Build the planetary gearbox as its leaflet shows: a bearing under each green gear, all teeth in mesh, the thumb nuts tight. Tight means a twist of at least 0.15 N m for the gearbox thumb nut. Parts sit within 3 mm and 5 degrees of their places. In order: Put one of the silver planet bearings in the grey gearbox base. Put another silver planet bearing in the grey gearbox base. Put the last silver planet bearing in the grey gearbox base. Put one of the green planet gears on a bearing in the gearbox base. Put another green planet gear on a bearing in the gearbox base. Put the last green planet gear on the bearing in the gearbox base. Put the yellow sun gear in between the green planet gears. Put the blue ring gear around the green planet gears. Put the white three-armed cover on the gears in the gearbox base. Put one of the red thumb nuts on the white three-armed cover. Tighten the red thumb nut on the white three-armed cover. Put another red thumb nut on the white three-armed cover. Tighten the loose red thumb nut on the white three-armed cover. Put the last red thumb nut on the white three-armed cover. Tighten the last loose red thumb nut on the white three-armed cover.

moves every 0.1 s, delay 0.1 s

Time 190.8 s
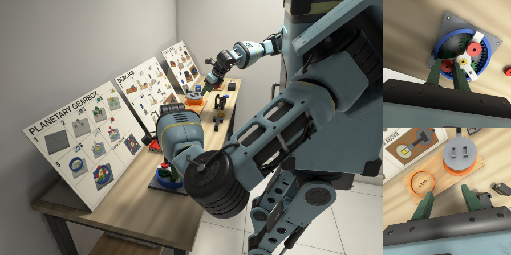C530 R514615546459587528557500582060e605557562 L484632401500600500519500598025e509575328

L499500501501557500500
L499500501501557500500
L499500501502556500500
L499500501502556500500
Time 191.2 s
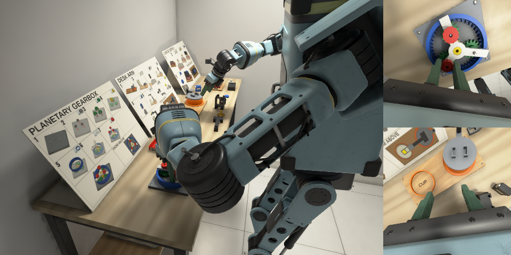C530 R514615546459587528557500582060e605557562 L484632401500600500585500552025e506570327

L499500501501557500500
L499500501501556500500e492486501
L499499501501556500500
L499499501501557500500
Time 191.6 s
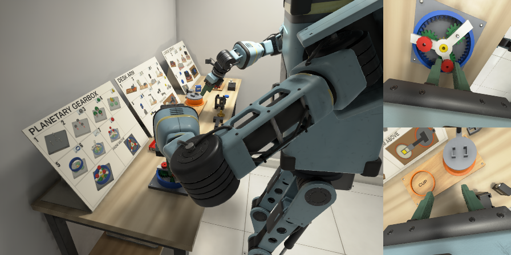C530 R514615546459587528557500582060e605557562 L484632401500600500596500473025e504565327

L499499501501557500500
L499499501501556500500
L499499501501556500500
L499499501501556500500
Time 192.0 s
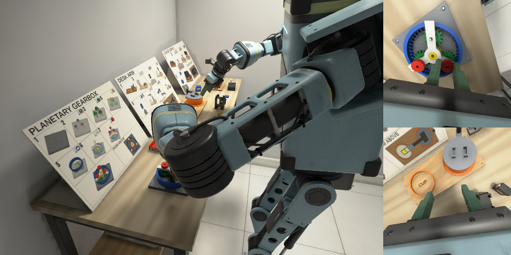C530 R513615546459587528557500582060e605557562 L484632401500600500544500410025e501561327

L499499501501556500500
L499499501501556500500
L499499501501556500500
L499499501501554500500
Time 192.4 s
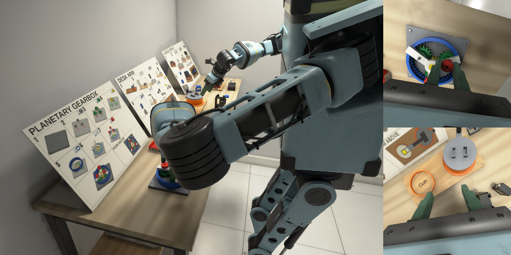C530 R513615546459587528557500582060e605556562 L484632401500600500463500407025e499557328

L499499500501544500500
L499499500501531500500e497492501
L499499500501516500500
hold
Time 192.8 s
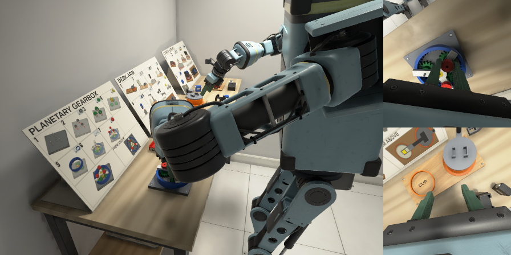C530 R514615546459587528557500582060e605556562 L484632401500600500415500448025e498554329

L499499500500501500500
hold
L499499500500498500515
L499499500500490500509
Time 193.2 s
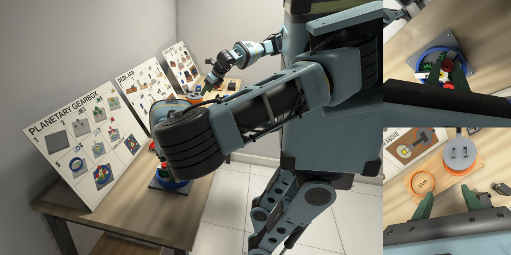C530 R513615546459587528557500582060e605556562 L484632401500600500412500453025e498553329

L500500500500480500500
L501501500499465500500
L501500500499452500500
L500500500500446500500
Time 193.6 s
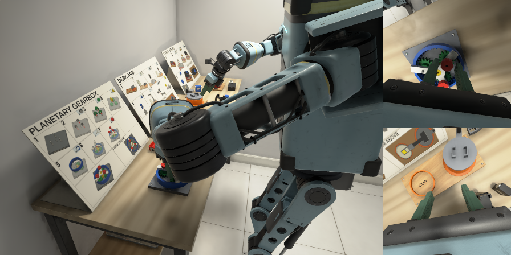C530 R513615546459587528557500582060e605557562 L484632402500600500430500429034e498555328

L500500499500444500500
L500500500499443500500
L500500500499444500500
L500500501500444500500
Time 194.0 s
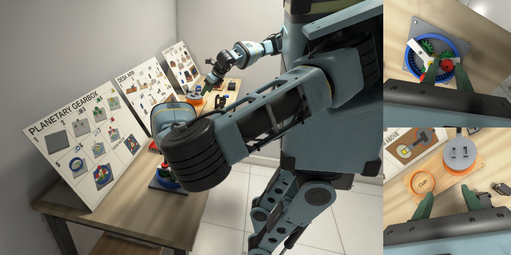C530 R513615546459587528557500582060e605557562 L484632401500600500504500400034e500559328

L500500500500444500500
L500501500499444500500
L500501500499444500500
L500500500499444500500
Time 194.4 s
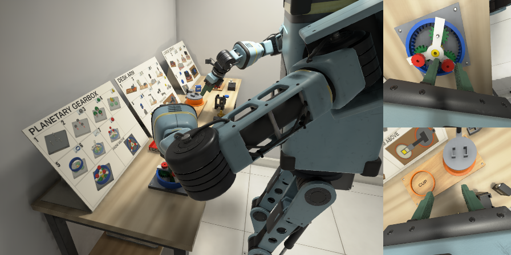C530 R513615546459587528557500582060e605556562 L484632401500600500576500436034e503563327

L500500500499444500500
L500500500500444500500
L500500500499444501500e505508499
L500500500499444500500
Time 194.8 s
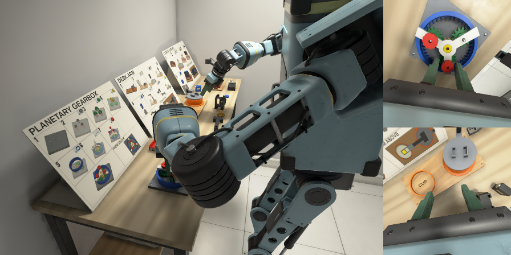C530 R513615546459587528557500582060e605556562 L484632402500600501599500513034e505568327

L500500500499444500500
L500500500499444500500
L501500500499444500500
L501500500499444501500
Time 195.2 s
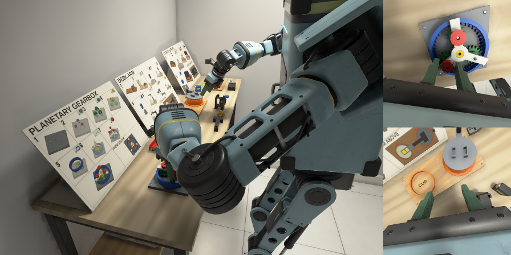C530 R513615546459587528557500582060e605556562 L484632401500600500557500582034e507572328

L500500500499444501500
L500500500500444500500
L500501500500444500500
L500501500499444500500
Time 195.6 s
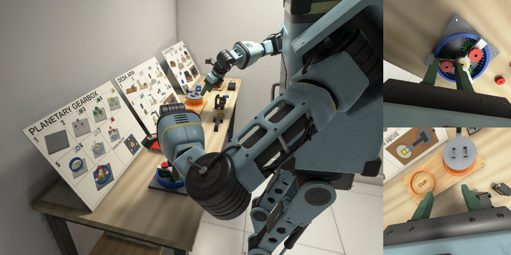C530 R513615546459587528557500582060e605556562 L484632401500600501477499597034e511577328

L500500500499444500500
L500500500499444500500
L500500501499446500500
L500500500499457500500
